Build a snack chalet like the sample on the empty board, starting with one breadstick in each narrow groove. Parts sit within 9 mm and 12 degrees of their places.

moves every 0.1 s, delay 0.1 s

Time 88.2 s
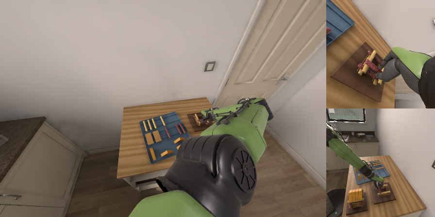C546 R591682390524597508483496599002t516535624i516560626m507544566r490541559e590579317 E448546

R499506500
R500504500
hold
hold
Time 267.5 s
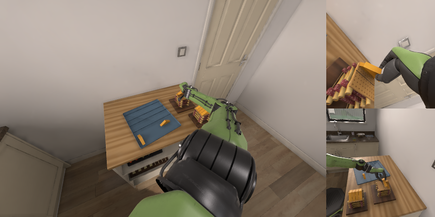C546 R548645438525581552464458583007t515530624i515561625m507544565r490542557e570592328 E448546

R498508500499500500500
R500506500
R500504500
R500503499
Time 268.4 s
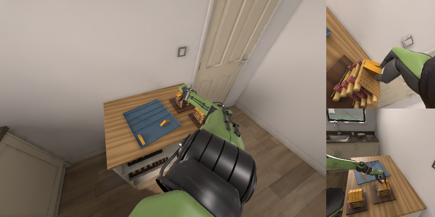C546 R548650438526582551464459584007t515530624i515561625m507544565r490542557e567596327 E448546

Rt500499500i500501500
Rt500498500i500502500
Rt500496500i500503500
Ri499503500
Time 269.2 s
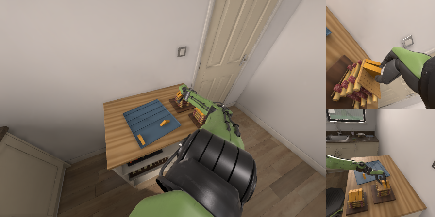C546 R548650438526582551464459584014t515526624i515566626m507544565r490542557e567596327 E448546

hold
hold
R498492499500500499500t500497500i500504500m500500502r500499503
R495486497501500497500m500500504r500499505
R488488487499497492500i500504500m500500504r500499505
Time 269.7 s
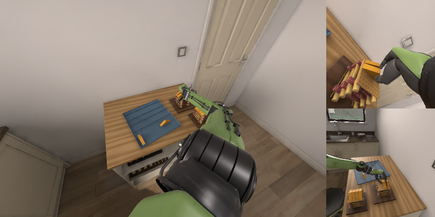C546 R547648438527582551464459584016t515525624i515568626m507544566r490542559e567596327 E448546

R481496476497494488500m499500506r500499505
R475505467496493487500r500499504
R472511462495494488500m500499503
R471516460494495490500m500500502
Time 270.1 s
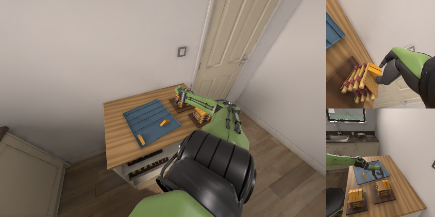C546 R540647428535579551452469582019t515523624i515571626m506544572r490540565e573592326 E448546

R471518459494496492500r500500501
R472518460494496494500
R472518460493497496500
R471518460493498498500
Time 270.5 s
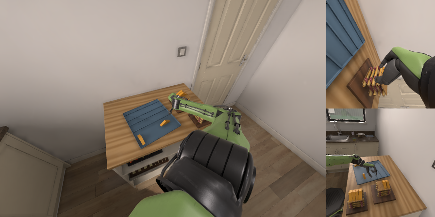C546 R528654412541579546444482581019t515523624i515571626m506544574r490540566e574596322 E448546

R471517460493499499500
R471517461492500500500
R472517462492500501500
R474516465492500501500
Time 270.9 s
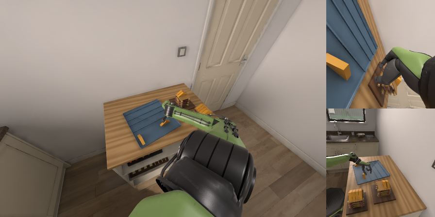C546 R516661395542583538443491582019t515523624i515571626m506544574r490540566e571606316 E448546

R478513470493500501500
R482511476494501501500
R487508482495501501500
R492505490
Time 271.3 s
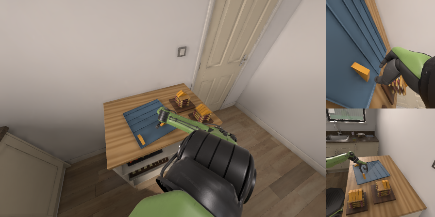C546 R508666383541586530444498583019t515523624i515571626m506544574r490540566e566615310 E448546

hold
hold
hold
R501505500499501501500
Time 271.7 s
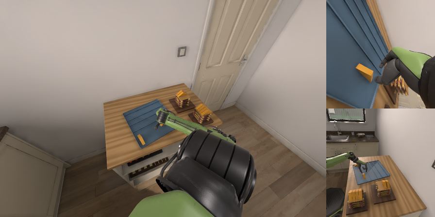C546 R507667382540587529444499583019t515523624i515571626m506544574r490540566e564617309 E448546

R501511500498502502500
R501514500498502502500
R501514500
R501512500499500501500
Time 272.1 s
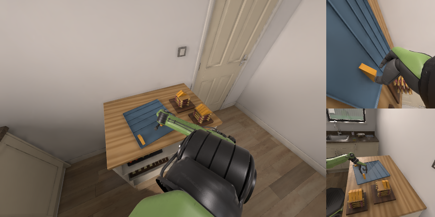C546 R507671382539588526446500584019t515523624i515571626m506544574r490540566e563619308 E448546

R500509500499500501500
R500507500
R500505500500500501500
R500503500
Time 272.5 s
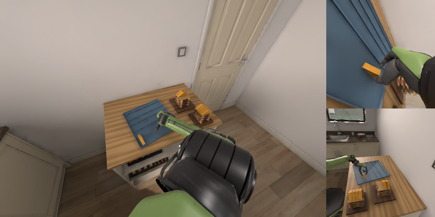C546 R507675382538589525446500584019t515523624i515571626m506544574r490540566e562620307 E448546

R500501500500500500500
hold
hold
Rt500505500i500494500
hold
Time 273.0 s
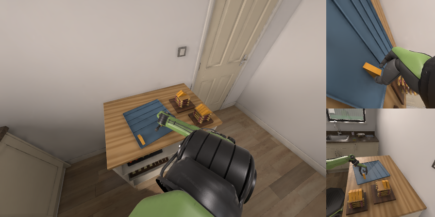C546 R507675382538589525446500584019t515523624i515571626m506544574r490540566e562620307 E448546

Rt500505500i500493500
Rt500505500i500494500
Rt500504500
Rt500504500
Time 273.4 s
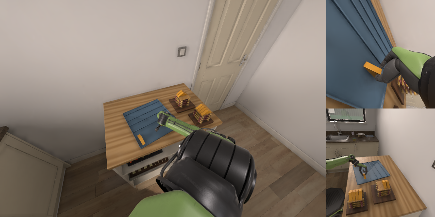C546 R507675382538589525446500584009t515530625i515563626m506544574r490540566e562620307 E448546

Rt501504499i501494498r500500499
Rt500507498i501490497m500500497r500500497
Rt500506498i501492497
Rt500509498i501491498m500500497r500500497
Rt501509498m500500497r500500497
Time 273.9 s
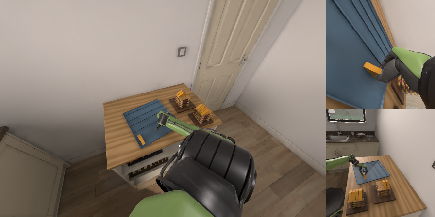C546 R507675382538589525446500584007t515530625i515560625m506544572r490540564e562620307 E448546

Rm500500497r500500497
hold
R500496500t501506498i501494498m500500497r500501498
R499488501501500499500t501505499i501495499
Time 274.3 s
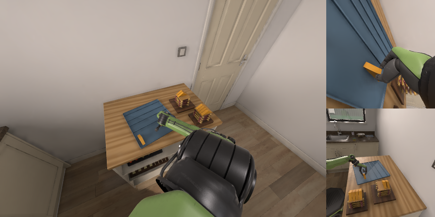C546 R507675382538589525446500584007t515530625i515560626m506544569r490540560e562620307 E448546

R504480507503501498500i501496499m500500499r500501500
R512475516506501499500t500508498i501493498m500500501r500500501
R521474524509501500500t500506498i501493498
R527475530509501501500i500494498
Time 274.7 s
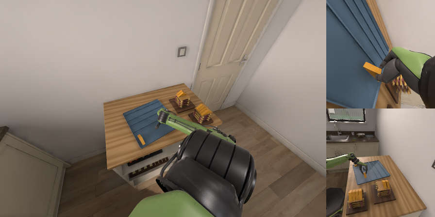C546 R510668385540587528446497584008t515530625i516561626m506544567r490541559e565616310 E448546

R530477534509501501500t500505499
R531479535509501501500t501508498i501493498
R531479536508501501500t501509498i501492498m500500499r500501499
R530479536507501501500m500500498r500501498
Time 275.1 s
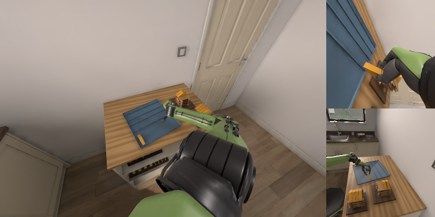C546 R521659399539584539448485584008t515529624i515560626m506544568r490541560e574602318 E448546

R531479536507501502500
R531479535506502503500m500500498
R531478536506503504500
R531479536505504506500
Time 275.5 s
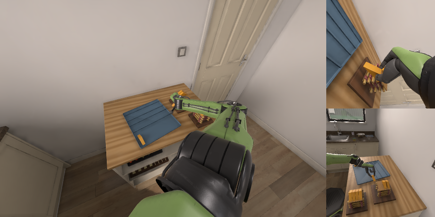C546 R534651414537581546450476583007t515530624i515560626m506544566r490542558e578588324 E448546

R530481535505505508500
R527485532504506509500
R522492526503505509500
R515502517502504507500
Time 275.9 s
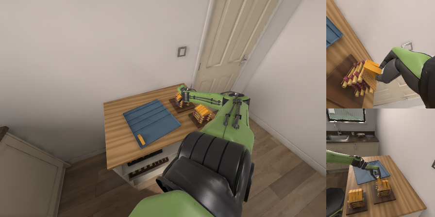C546 R546643428532581549459465584007t515530624i515560626m506544565r490542558e578580328 E448546

R507505510501503504500
R501503504
hold
R500499500
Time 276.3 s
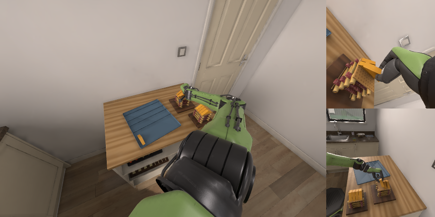C546 R550645433528583549465461585007t515530624i515560626m506544565r490542558e576585327 E448546

hold
R500503500
R499508501
R498511501
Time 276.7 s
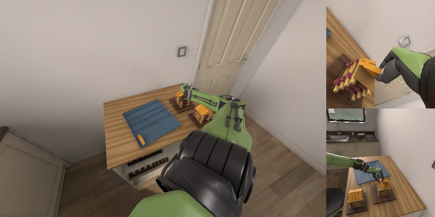C546 R550645433528583549465461585007t515530624i515560626m506544565r490542558e576586327 E448546

R498510500499500500500
R499507500
R500506500
R500504500
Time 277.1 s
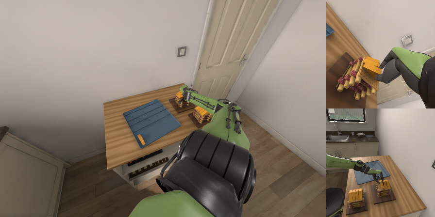C546 R550649433528583548465462586007t515530624i515560626m506544565r490542558e573591326 E448546

hold
hold
hold
Rt500504499i501496499
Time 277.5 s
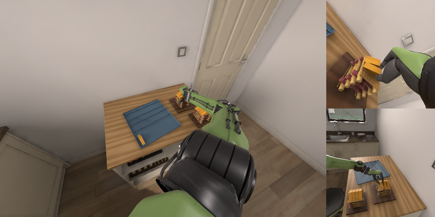C546 R550650433528583548465462586007t515530624i515560626m506544565r490542558e573592326 E448546

Rt499500500i500499500
Rt500498500i500501500
Rt500497500i499503500
Rt500496500i499504500
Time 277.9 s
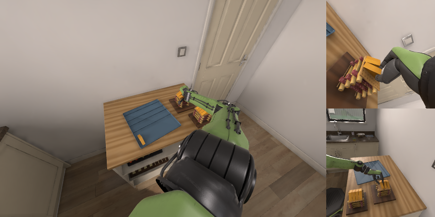C546 R550650433528583548465462586010t515528624i515562626m506544565r490542558e573592326 E448546

Rt500496500i499507499m500500502r500499502
Rt500499500i500505499m500501504r500499505
Rt500501500i500503500m500500504r500499505
Ri501500500m500501504r500499505
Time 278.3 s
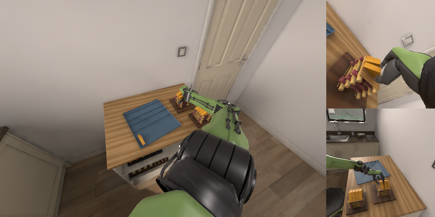C546 R550650433528583548465462586016t515525624i515568625m506545568r490541561e573592326 E448546

Ri500499500m500500502
Rm500500502
Rm500500502r500500501
hold
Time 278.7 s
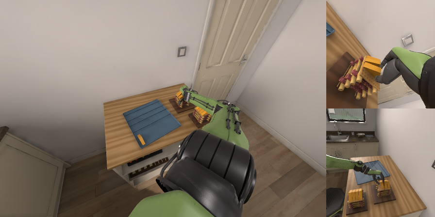C546 R550650433528583548465462586015t515526624i515568626m507545571r490540565e573592326 E448546

Rm500500502
hold
hold
R499491501501500500500t500497500i500503500m500499501
R497482502502499499500
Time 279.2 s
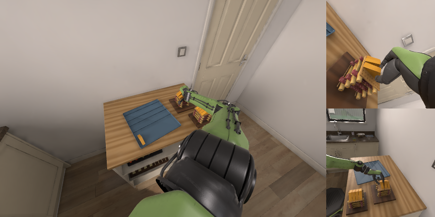C546 R550650433528583548465462586015t515526624i515567626m507544573r490540566e573592326 E448546

R489470504503496499500m500499501
R480464505504492500500
R471460506505488500500
R466461505505486500500
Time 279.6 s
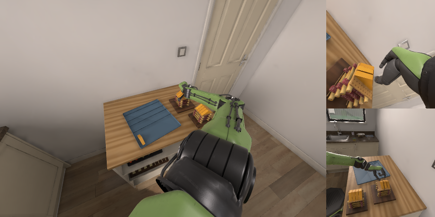C546 R546639435526581553460459582019t515523624i515570626m507543574r490540566e575584328 E448546

R463462503504484500500
R461463500503483500500
R459465497503483500500
R458467494502483500500
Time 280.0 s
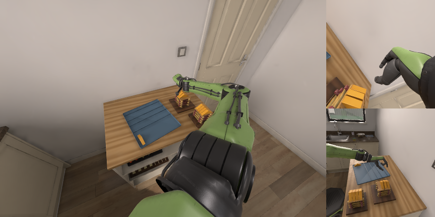C546 R530623437513577562443454569019t515523624i515570626m507543574r490540566e576572332 E448546

R458470490502483499500
R457471487501482498500
R457473484500482498500
R458476481500482498500
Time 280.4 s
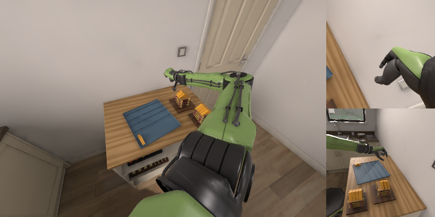C546 R512610433498575566428454551019t515523624i515570626m507543574r490540566e574560335 E448546

R459479478500482497500
R460481475499482497500
R462484473498482497500
R463487470497482496500
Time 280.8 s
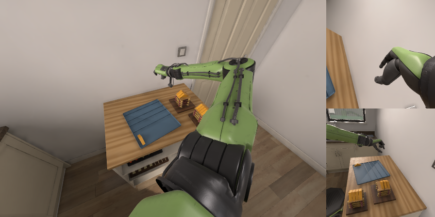C546 R495601424485576563415457531019t515523624i515570626m507543574r490540566e570549338 E448546

R465489468497483495500
R467491466497483495500
R469494464496483495500
R472495463496483494500
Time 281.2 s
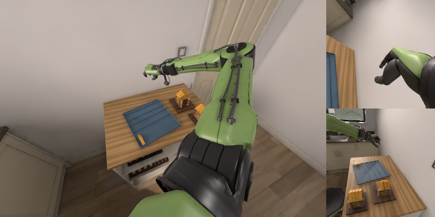C546 R480597411475580555407464510019t515523624i515570626m507543574r490540566e565538339 E448546

R475497462495484494500
R477499460495484493500
R480501459494484493500
R482501459494484492500
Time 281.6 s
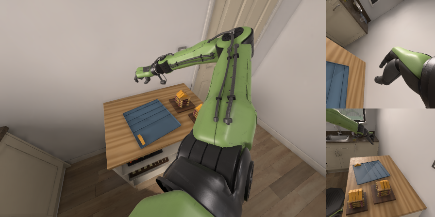C546 R469596395471585544404473490019t515523624i515570626m507543574r490540566e558529339 E448546

R485503458494485492500
R488504458494485492500
R491505458494486491500
R494505459493486491500
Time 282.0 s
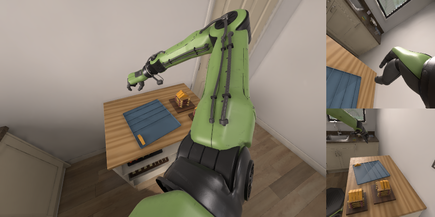C546 R463597377473592530406482471019t515523624i515570626m507543574r490540566e551521339 E448546

R497505458493486490500
R499505459493487490500
R501506460493488490500
R503506463493488490500
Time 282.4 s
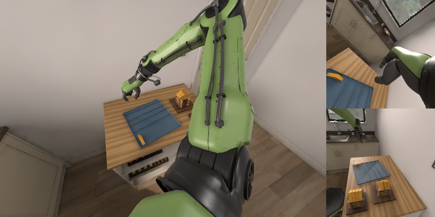C546 R461600359482597517411492454019t515523624i515570626m507543574r490540566e542513337 E448546

R505504469494490491500
R505503476496493493500
R503501487498496496500
hold
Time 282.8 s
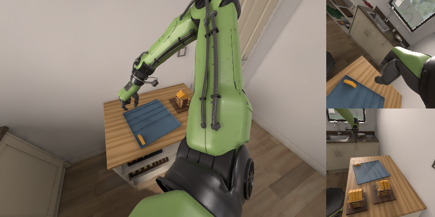C546 R463602346493599508418499443019t515523624i515570626m507543574r490540566e535508336 E448546

R501500500
hold
hold
R500502500
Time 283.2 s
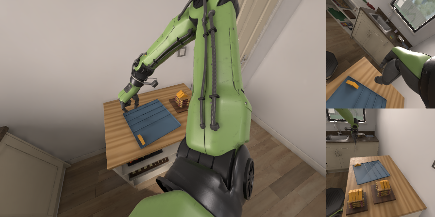C546 R463602345494600507419499441019t515523624i515570626m507543574r490540566e534508335 E448546

R500506500e501507500
R500511499e501513500
R500516500e501518499
R499520500e500520500
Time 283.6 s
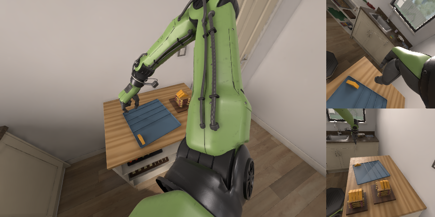C546 R464603345494600507419499441019t515523624i515570626m507543574r490540566e534509336 E448546

R499524500500500500500e500523500
R499528500e500526501
R500527500e500525501
R500525500e500524501
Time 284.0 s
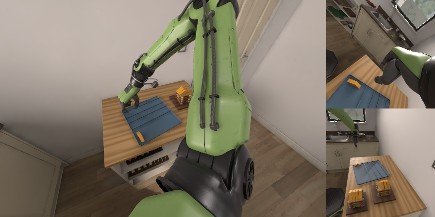C546 R464603345494600507419499442019t515523624i515570626m507543574r490540566e534509336 E448546

R499524500e500524500
R499524500e500523500
R499523499e500523500
R499523499e500523500
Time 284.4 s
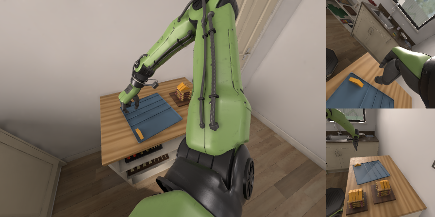C546 R464604345494600507419499442019t515523624i515570626m507543574r490540566e534509336 E448546

R499523500e500523500
R499523500e500523500
R499523500e500523500
R499523500e500523500
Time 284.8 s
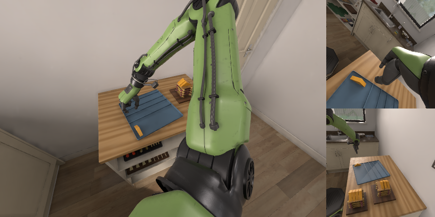C546 R464603345494600507419499442019t515523624i515570626m507543574r490540566e534509336 E448546

R499525500e500524501
R499525500e500524501
R499525500e500524501
R499523500e501523500
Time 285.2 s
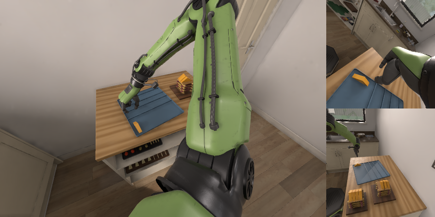C546 R464604345494600507419499442019t515523624i515570626m507543574r490540566e534509336 E448546

R499524500e500524500
R499523500e500523500
R499524500e500524500
R499523500e500523500
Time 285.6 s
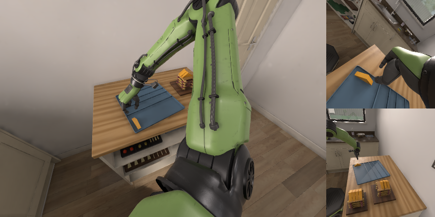C546 R464603345494600507419499442019t515523624i515570626m507543574r490540566e534509336 E448546

R499522500e501523500
R499519500e501522499
R499515500e501518499
R500510499e501511499
